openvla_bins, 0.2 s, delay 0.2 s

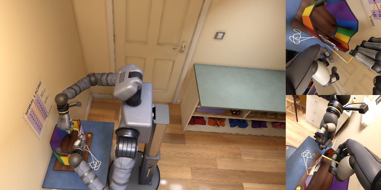R -449 220 1323, 8 55 83, -3 84 -55, 0, tips 18 37 106, 19 51 108, 7 44 64, -10 42 57, -22 41 52. L -386 254 1320, 19 -74 64, 45 -51 -73, 6, tips 18 -32 107, 18 -62 108, 6 -44 74, -10 -40 66, -22 -39 60. Base. Camera 1600, 7 -61 -79

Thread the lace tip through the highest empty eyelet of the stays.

128 128 128 128 128 128 0 128 128 128 128 128 128 128 128 128 128 128 128 128 128 128 123 124 129 159 130 101 17 128 128 128 128 128 128 128 128 128 128 128 128 128 128 128 128 128 128
